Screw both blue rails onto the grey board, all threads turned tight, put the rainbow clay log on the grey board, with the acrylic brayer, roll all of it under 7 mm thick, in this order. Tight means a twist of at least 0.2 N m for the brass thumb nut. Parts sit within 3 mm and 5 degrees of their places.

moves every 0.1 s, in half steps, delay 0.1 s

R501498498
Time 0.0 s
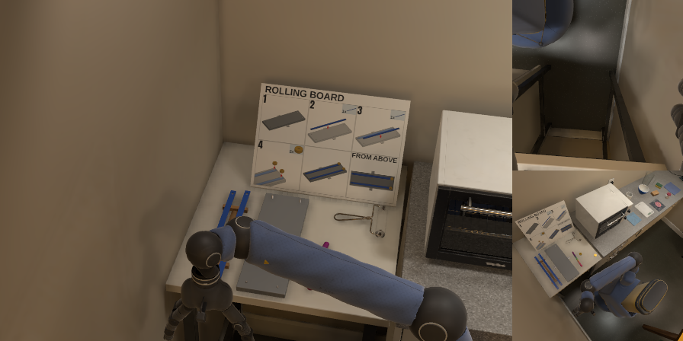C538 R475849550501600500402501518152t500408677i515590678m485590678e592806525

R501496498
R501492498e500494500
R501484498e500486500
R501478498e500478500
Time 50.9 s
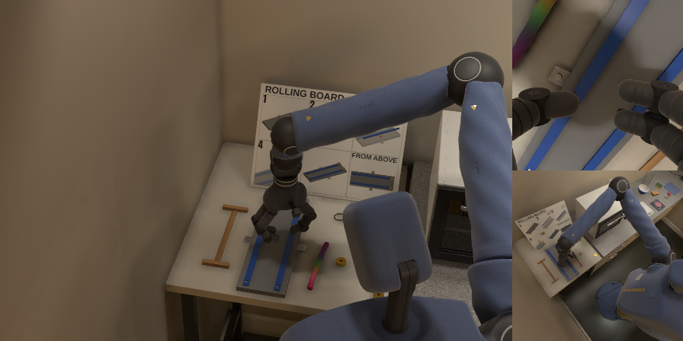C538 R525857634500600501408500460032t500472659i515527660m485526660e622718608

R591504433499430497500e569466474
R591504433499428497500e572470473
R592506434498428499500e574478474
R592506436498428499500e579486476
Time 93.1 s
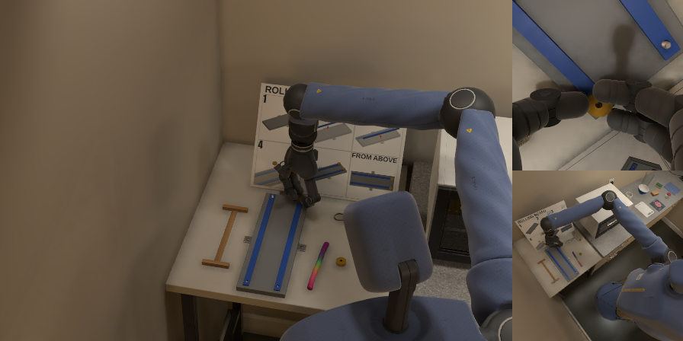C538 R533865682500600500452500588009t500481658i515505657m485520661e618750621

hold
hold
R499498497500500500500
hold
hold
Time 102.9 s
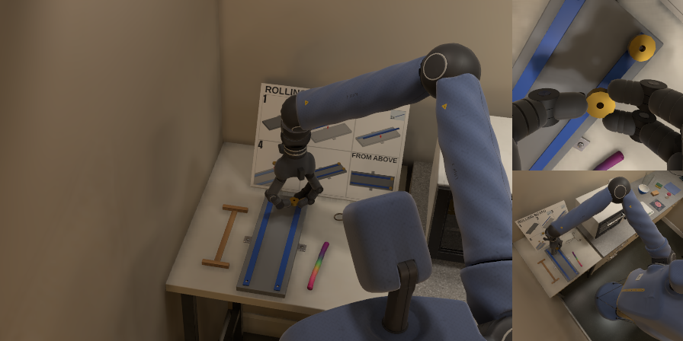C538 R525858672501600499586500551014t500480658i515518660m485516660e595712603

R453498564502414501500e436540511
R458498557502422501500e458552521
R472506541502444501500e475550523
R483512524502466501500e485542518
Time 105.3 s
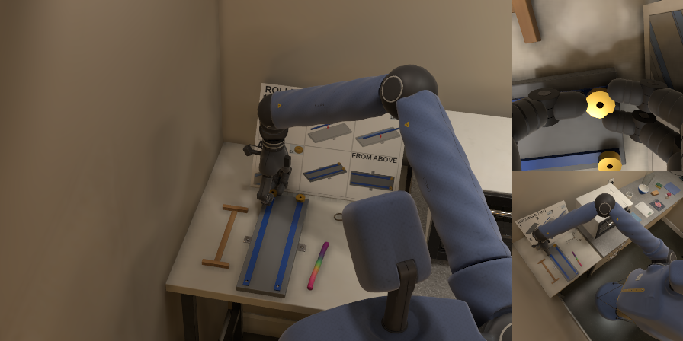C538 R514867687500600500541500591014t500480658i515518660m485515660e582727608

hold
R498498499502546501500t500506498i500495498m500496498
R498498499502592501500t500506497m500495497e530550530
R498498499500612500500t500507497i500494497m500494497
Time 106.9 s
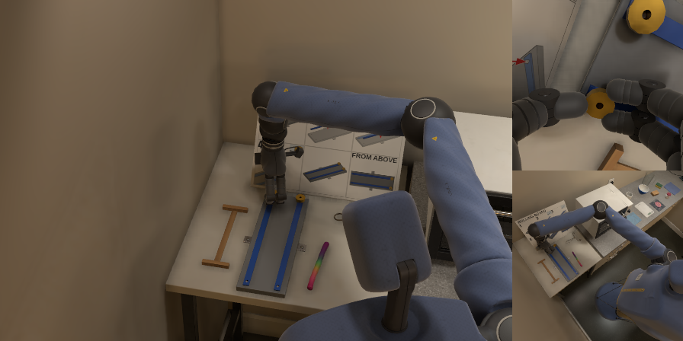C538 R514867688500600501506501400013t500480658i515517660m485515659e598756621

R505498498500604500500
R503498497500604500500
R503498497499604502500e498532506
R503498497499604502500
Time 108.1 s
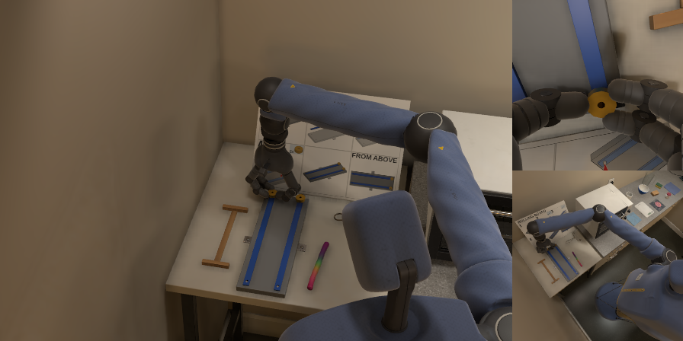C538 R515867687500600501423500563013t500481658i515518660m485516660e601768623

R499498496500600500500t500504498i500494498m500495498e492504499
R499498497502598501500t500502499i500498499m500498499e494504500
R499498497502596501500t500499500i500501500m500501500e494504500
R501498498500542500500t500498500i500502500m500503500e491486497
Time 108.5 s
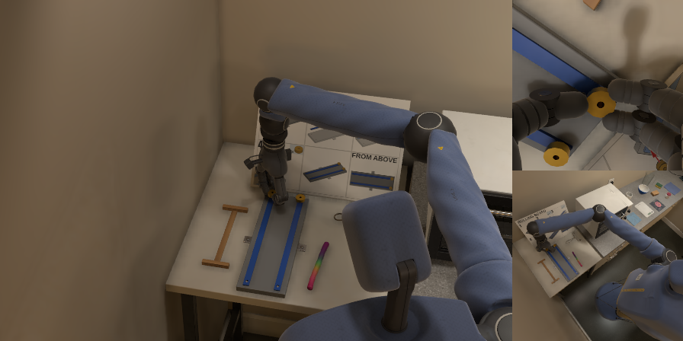C538 R514867687501600501483499599015t500480658i515519660m485516660e601767623

R500498500500462500500t500497500i500504500m500504500
R500496500500410500500t500496500i500504500m500505500e489470494
R499498497500396500500t500495500i500505499m500506500
R496494499500396500500t500497500i500503500
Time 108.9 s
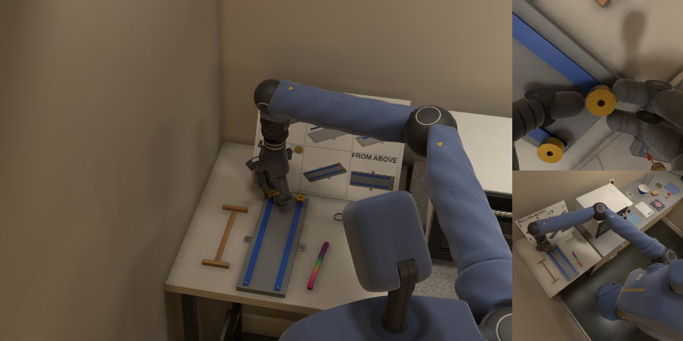C538 R515867688500600501441500581025t500475658i515524660m485521660e600761622

R494496498500396500500e479476494
R496496499500394500500m500502500
R496496499500394500500
R499498497500394500500e479474492
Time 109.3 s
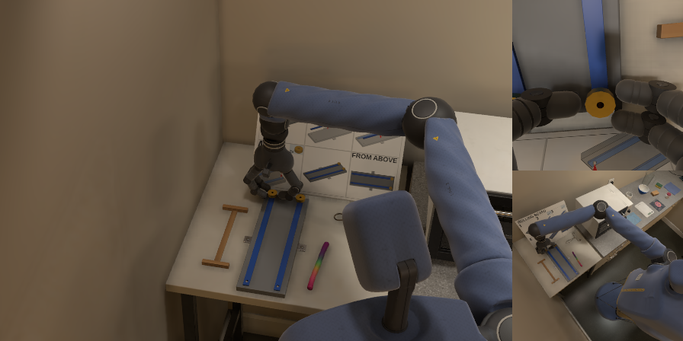C538 R514867688500600500401500517029t500474658i515525660m485524660e598755621

R498496499501394498500
R499496497501392498500i500499500
R497496497500388500500e475464487
R499498497500388500500
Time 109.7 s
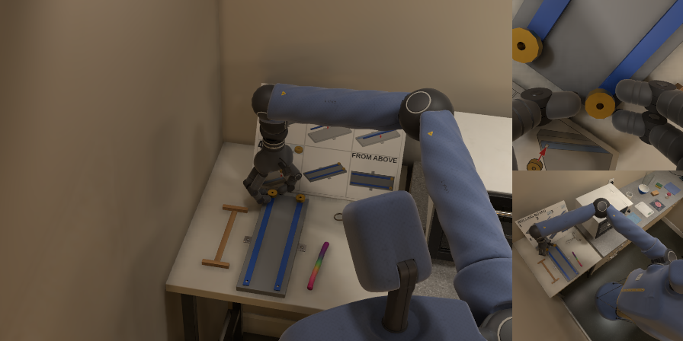C538 R514867688500600500419500442029t500474658i515525660m485525660e594746618

R498494499500388500500
R497496497501386498500
R497498497501384498500e466466481
R498496499500384500500
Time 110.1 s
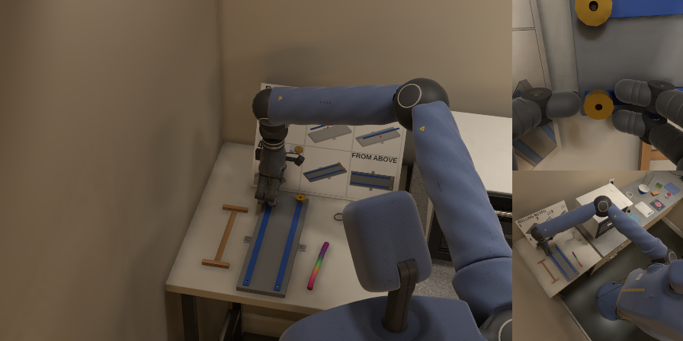C538 R514867688501600500478500403028t500474658i515524660m485525660e591740616

R499496497500384500500
R499496497502382501500e463464478
R497498497502378501500
R497496497500386500500
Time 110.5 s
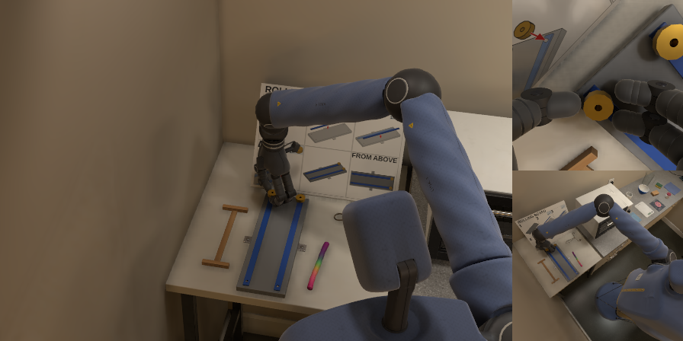C538 R514867688500600500560500420028t500474658i515524660m485525660e584731611

R499496497500396500500e479496492
R501496498500400500500e495506502
R501498498500402500500e501510504
R499498497501402498500t500502500i500498500m500499500e497510503
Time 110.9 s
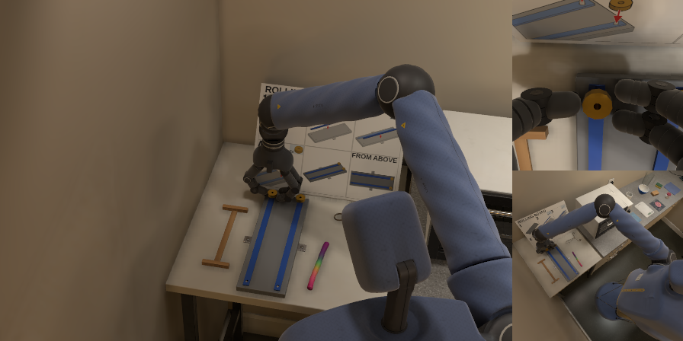C538 R514867688500600500599500484028t500474658i515524660m485525660e580726607

R497498497501402498500t500505500i500495500m500495500e497512503
R497496497500402500500i500495500e497510503
R499498497500402500500t500499500i500495500m500495500e499510504
R501498498501402498500i500495500m500495500e497510503
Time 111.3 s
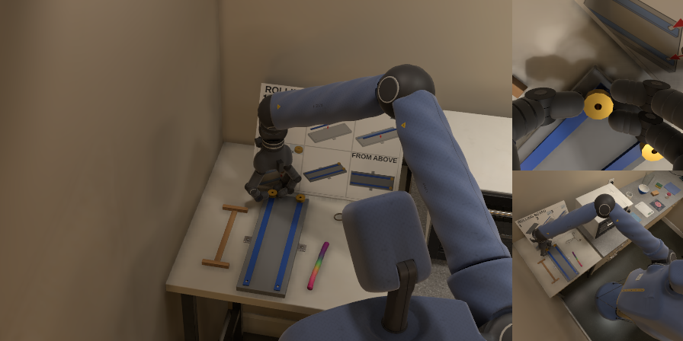C538 R514867688500600500580500560021t500476659i515519660m485520660e580726607

R501496498501404498500i500495500m500495500e498512506
R499498497500466500500i500495500m500495500
R499498497500552500500i500499500m500495500
R499498497500606500500t500502500i500499499m500500499
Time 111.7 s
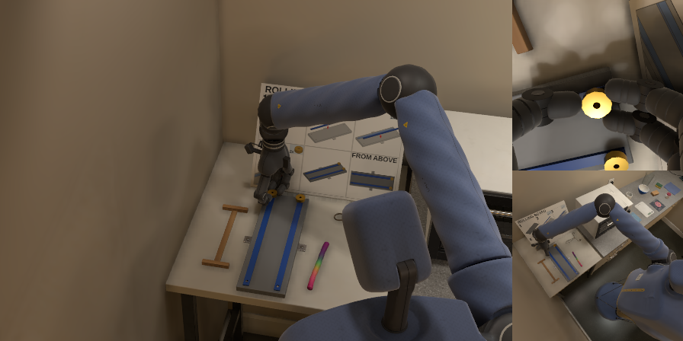C538 R514867688500600501557499582018t500474659i515515661m485515660e581727608

R499498497500620500500t500505498i500498498m500499498
R499498497500620500500t500508497i500495498m500497498
R499498497500618500500t500508497i500495498m500495498
R499496497500616500500t500508497i500494498m500494498
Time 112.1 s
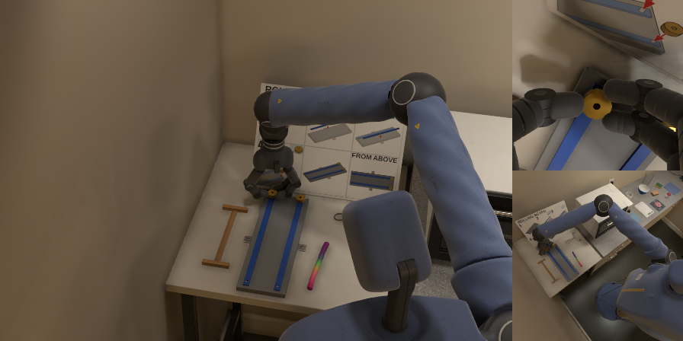C538 R514867688500600500600500500015t500477658i515514660m485515659e590737614

R499498497500614500500t500508497i500494497m500493498
R501498498500612500500
R501498498500612500500
R501498498500610500500
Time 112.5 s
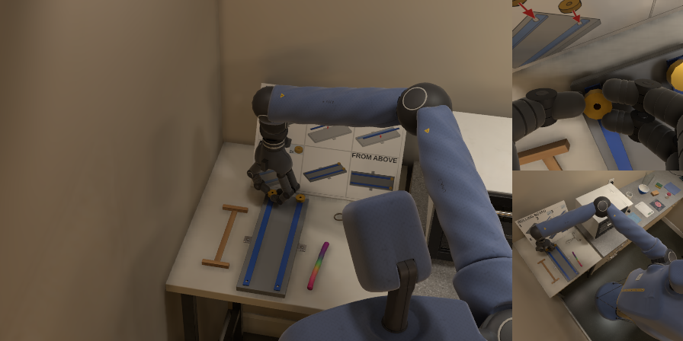C538 R514867688500600500568500427014t500478659i515513660m485514660e595747618

R501498498500610500500
R501498498500608500500
R501498498500608500500
R501498498500606500500e499538508
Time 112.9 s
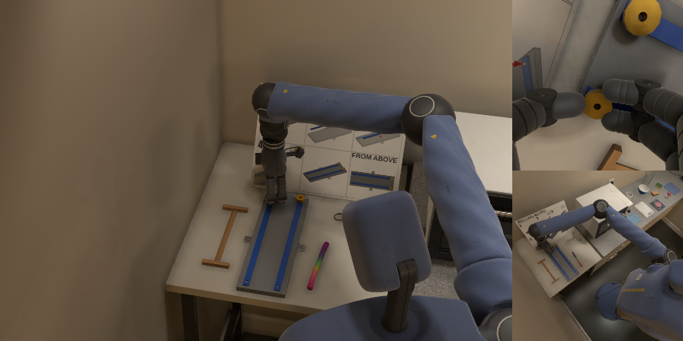C538 R514867688500600500505500400014t500478659i515513660m485515660e597753620

R501498498500606500500
R501498498500604500500
R503498499500602500500
R503498499500602500500
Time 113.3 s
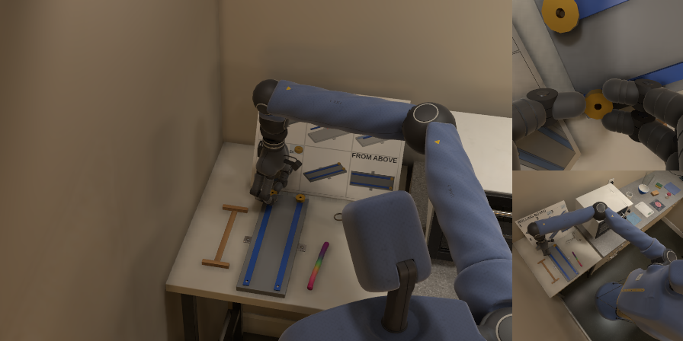C538 R514867688500600500428500431013t500478659i515514660m485515660e600762622

R503498499500604500500e499530504
R501498498502602501500
R501498498500600500500
R503500499500598500500e493520502
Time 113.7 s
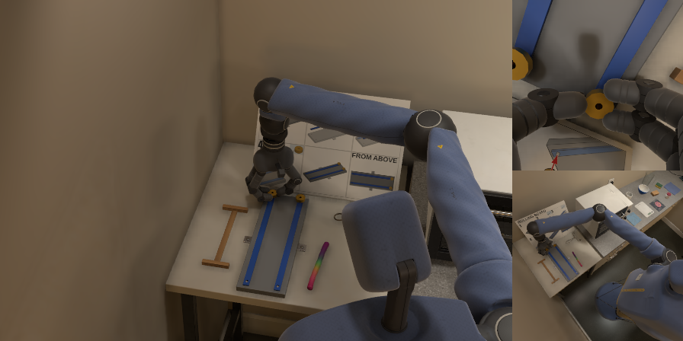C538 R514867688500600501400500498013t500479659i515514660m485516660e601767623

R503498499500598500500e489506500
R503498499500598500500e492502499
R503498499500598500500e496504499
R503498499500598500500e492502499
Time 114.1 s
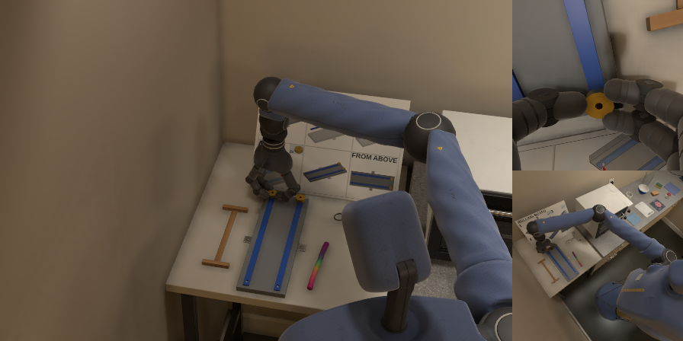C538 R514867687500600500423500564013t500479658i515515660m485515660e601768623

R503498499500598500500t500504498i500495498m500495497e492502499
R503498499502598501500t500501500i500499500m500499500e496506501
R503498499502598501500t500499500i500501500m500501500e496506501
R503498499500570500500t500498500i500502500m500503500
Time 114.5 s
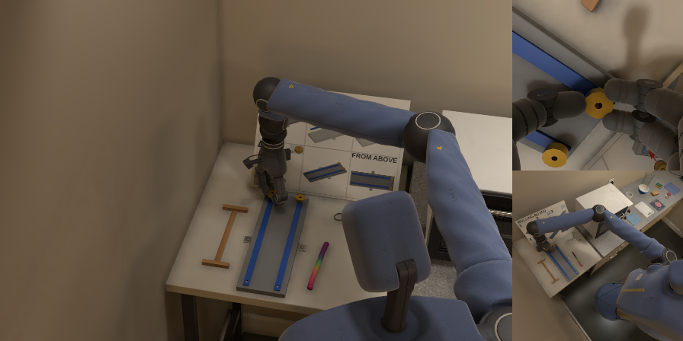C538 R514867688501600501484499599015t500478659i515516660m485516660e600767623

R503498499500532500500t500497500i500503500m500504500
Rt500495499i500507499m500507500
Rt500494499i500508499m500507500
R497498497t500497500i500508500
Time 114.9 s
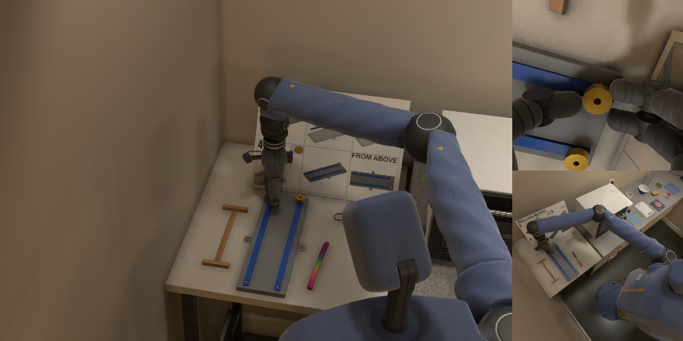C538 R515867688501600500499500600025t500474659i515521660m485521660e601768623

Rt500501500i500503500
R495498496
R493498495t500502500i500499500
hold
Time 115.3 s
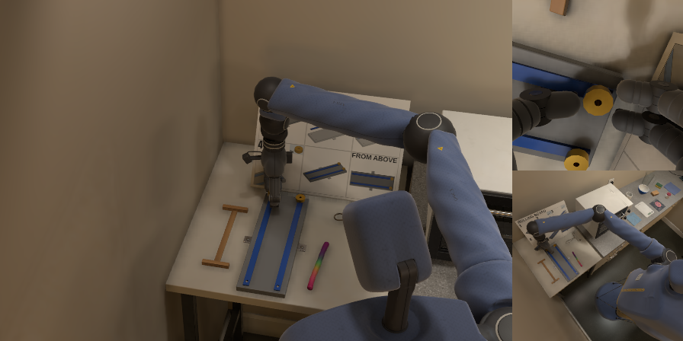C538 R514867687501600501498500600029t500473658i515526660m485525660e600768623

hold
hold
R499496497500458500500e489478496
R496496499500416500500
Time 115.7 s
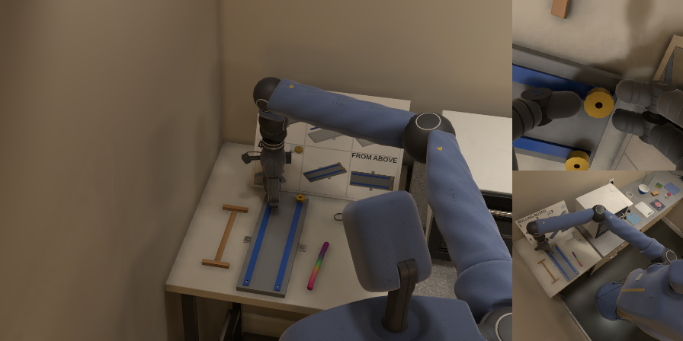C538 R514867687501600500487500599029t500474658i515525660m485525660e600766623

R497494497500398500500
R499498496500398500500e487474495
R500498500500398500500
R498496499500396500500
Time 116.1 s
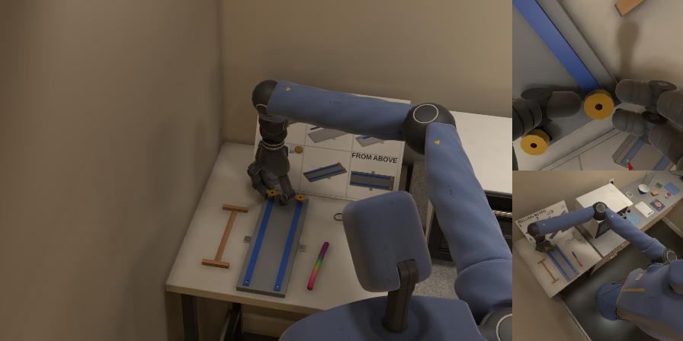C538 R514867687500600501430500571029t500474658i515525660m485525660e599761622

R499498497500394500500
R501496498501392498500e482470491
R498496499501392498500
R496494499500392500500
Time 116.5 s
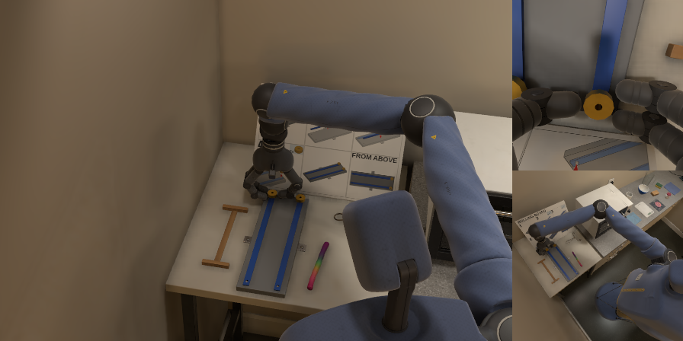C538 R514867688501600501400500501029t500474658i515525660m485525660e597754621

R497498497500392500500e476470489
R499496497500390500500
R499496497501388498500
R498496499501388498500e472466483
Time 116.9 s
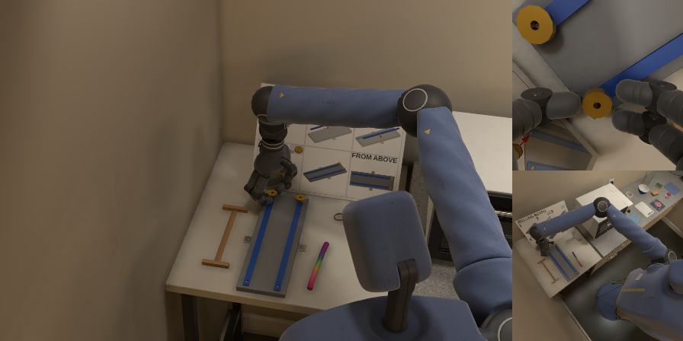C538 R514867688500600500437501422029t500474658i515525660m485525660e593744617

R496496499500386500500
R499496497500384500500
R499496497500384500500e467464479
R497496497500382500500
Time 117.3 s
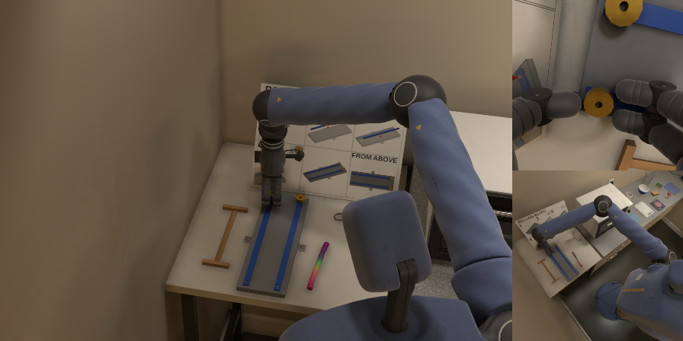C538 R514867688500600500516500401029t500474658i515525660m485525660e587735613

R497496497502380501500
R497496497502382501500
R501496498501388498500
R499496497501396498500e479496492
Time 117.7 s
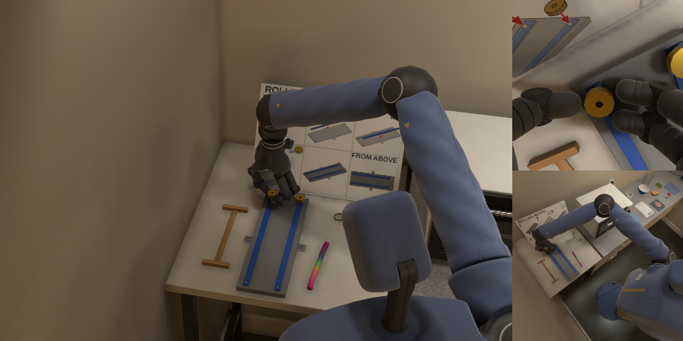C538 R514867688501600500585500447029t500474658i515525660m485525660e580727608

R499498497500402500500e497508503
R499498497500404500500e502512505
R499498497500402500500t500504500i500496500m500495500e497510503
R499496497500402500500i500495500e497510503
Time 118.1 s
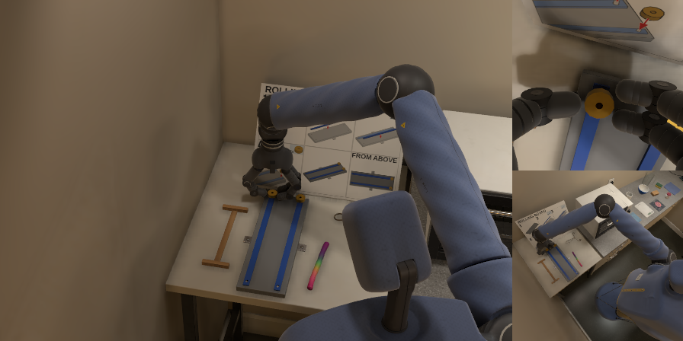C538 R514867688500600500599500516027t500475658i515524660m485524660e580726607

R499496497501402498500t500504500m500495500e496512505
R499498497501402498500t500499500i500495500m500495500e496512505
R499498497501402498500t500498500i500495500m500495500e496512505
R499498497500416500500i500495500m500495500e500512506
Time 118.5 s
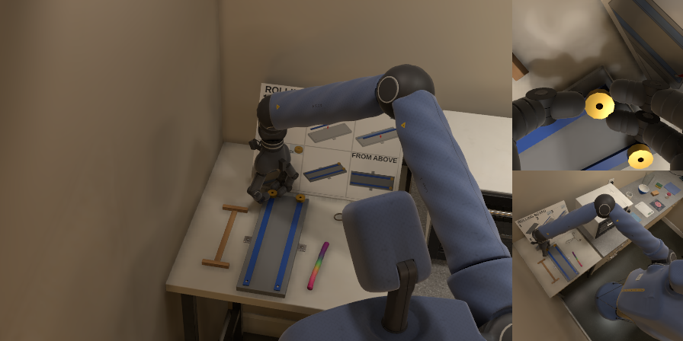C538 R514867688500600501571499571019t500477659i515519660m485518660e580726607

R499498497500492500500i500495500m500501499
R496498499500572500500t500502500i500499500m500499499
R497498497499614502500t500505498i500498498m500497498
R499498497499620502500t500507497i500497498m500493498
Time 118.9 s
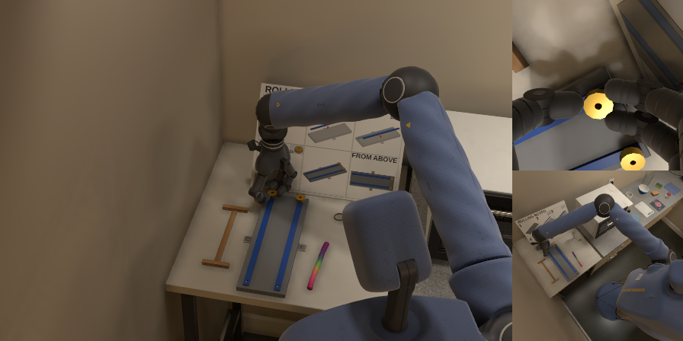C538 R514867688500600501583500555017t500477658i515515660m485518660e585731611

R499498496500620500500t500507497i500496498m500492497
R498498495500618500500t500507497i500495498m500492497
R497498497500616500500
R497496497500614500500
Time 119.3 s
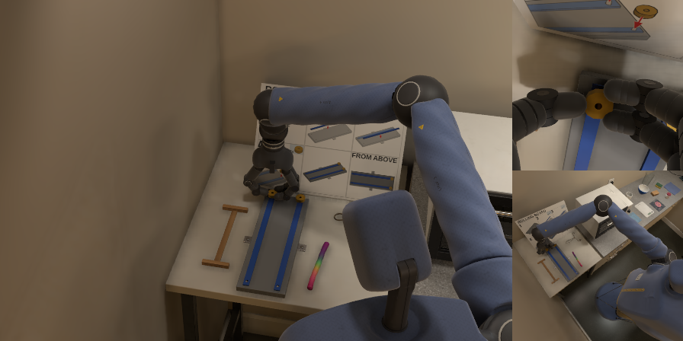C538 R514867688500600501596500473014t500479658i515514659m485516660e592740616

R499498497500612500500
R498498495500612500500
R498498495500610500500
R497498497500610500500
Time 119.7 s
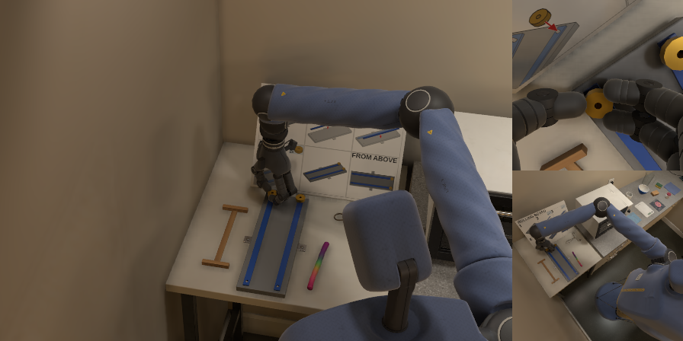C538 R514867688500600501555501416014t500478658i515514659m485515660e595747619

R497498497500608500500
R497498497500606500500
R497498497500606500500e497540508
R497498497500604500500
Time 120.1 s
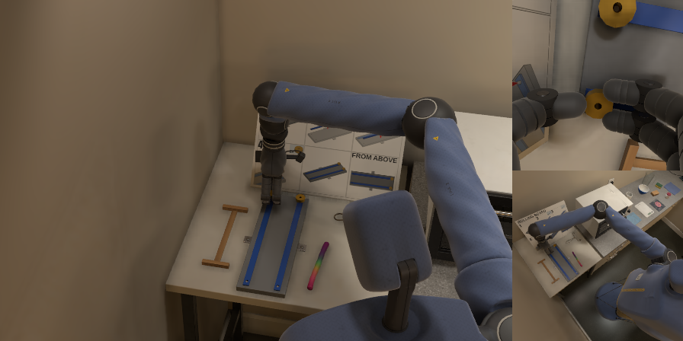C538 R514867688500600501470501404014t500479658i515514659m485516660e599757622

R497498497500604500500
R499498497500604500500
R499498497500602500500e494530504
R499498497500602500500
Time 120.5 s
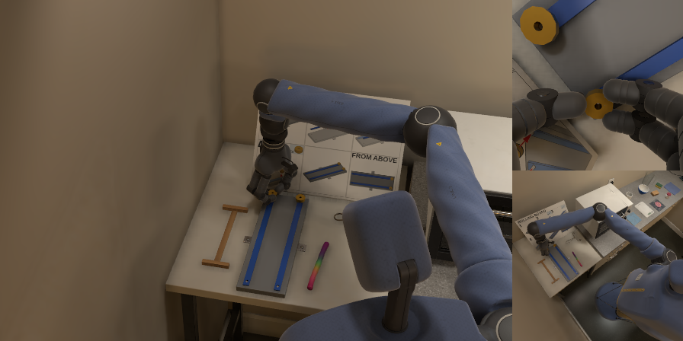C538 R514867688500600501413500450014t500479658i515514659m485516660e600764623

R499498497500600500500
R499498497500598500500e493524502
R499498497500598500500e489510500
R499498497500600500500e492504499
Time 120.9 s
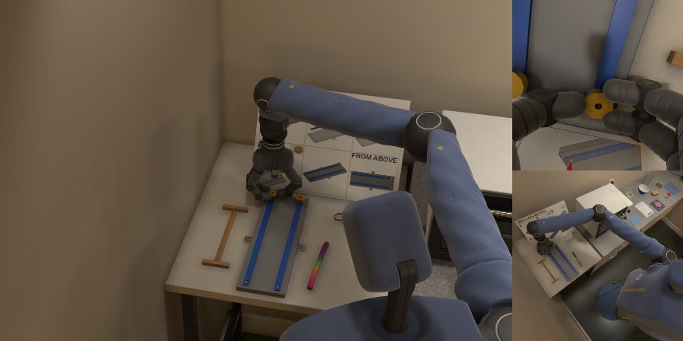C538 R514867687500600501401500512014t500479658i515514659m485516660e600767623

R499498497500598500500e492506499
R499498497500598500500e492506499
R501496498500598500500e494508500
R501496498502600501500t500503498i500498499m500496498e496506501
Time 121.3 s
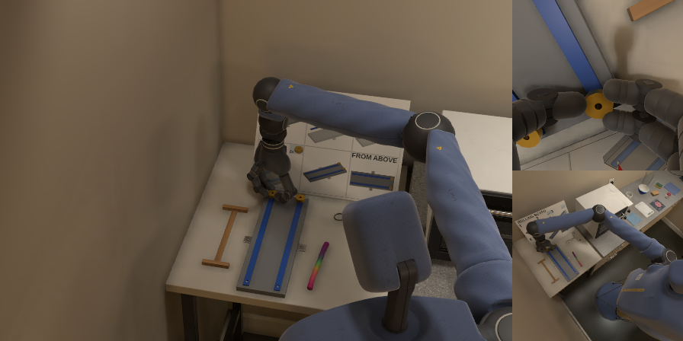C538 R514867687501600500433500574014t500479658i515514659m485516660e600767623

R501498498502600501500t500500499i500499500m500499500e496508501
R501498498500584500500t500498500i500501500m500501500e492496497
R501498498500516500500t500497500i500503500m500503500e489480496
R501496498500444500500t500496500i500504500m500504500
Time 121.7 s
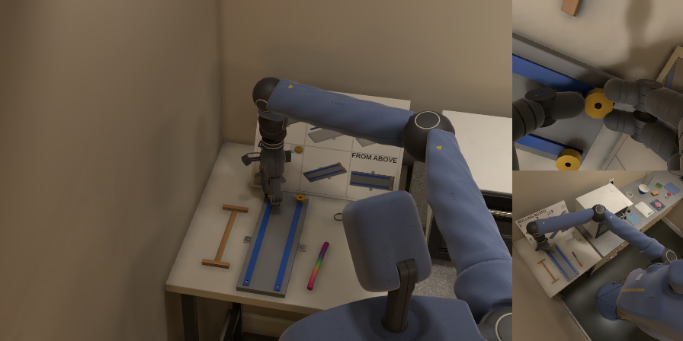C538 R514867688501600500484500599017t500476658i515515659m485517660e600765623

R499496497500404500500t500495500i500509500m500508500
R499498497500396500500t500498500i500509500e489476494
R497496497500396500500
R499496497500396500500t500501501i500502501
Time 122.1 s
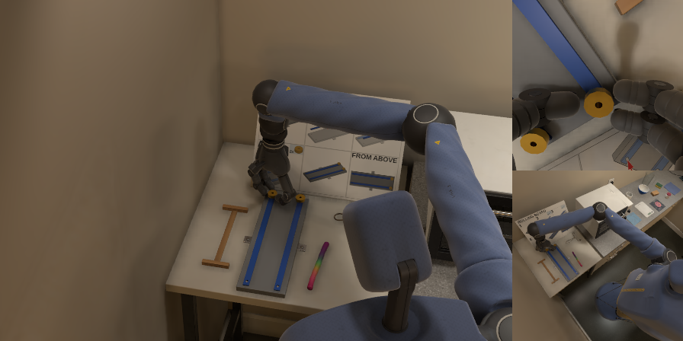C538 R514867688500600501430500571029t500473658i515524660m485524661e599761622

R498496499500394500500e484470492
R498498499500394500500i500499500
R498496499501394498500
R499498497501392498500
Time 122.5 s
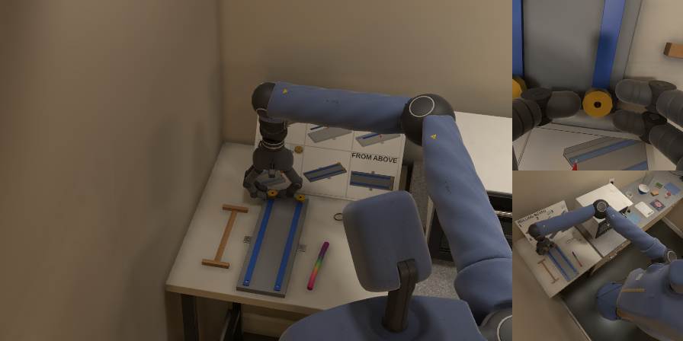C538 R514867688500600500400500502029t500473659i515525660m485525661e597753620

R497496497500390500500e477466487
R499496497500388500500
R498494499500388500500
R498496499501388498500
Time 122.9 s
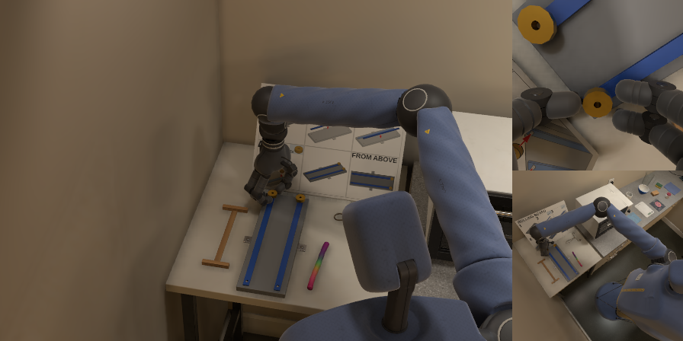C538 R514867688500600500429500429029t500474659i515525660m485525661e594745618

R497498497501386498500e468464482
R497498497500384500500
R499494497500384500500
R499496497500384500500e465466479
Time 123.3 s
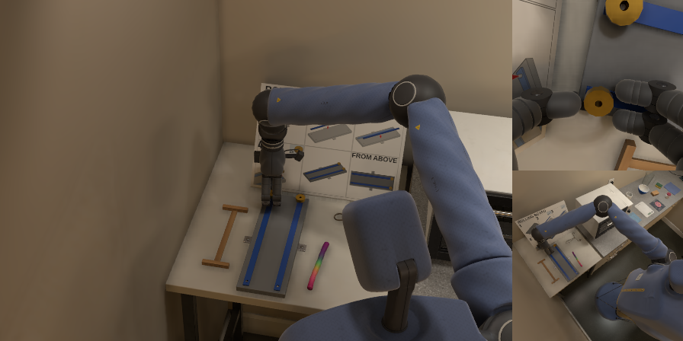C538 R514867688501600500516500401029t500474659i515525660m485525661e587735613

R499496497500380500500
R497496497502380501500
R497498497502388501500
R499496497500396500500e483498494
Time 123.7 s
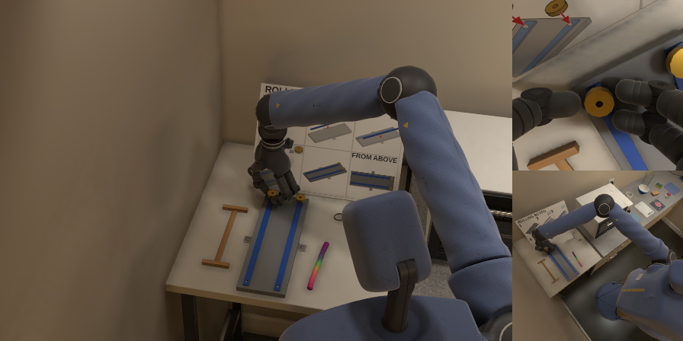C538 R514867687500600500585500447029t500474659i515525660m485525661e580726608

R499496497500402500500e497510503
R499498497500404500500e500514506
R499498497501402498500t500504500i500496500m500495500e497510503
R499498497501402498500t500505500i500495500m500494500e497510503
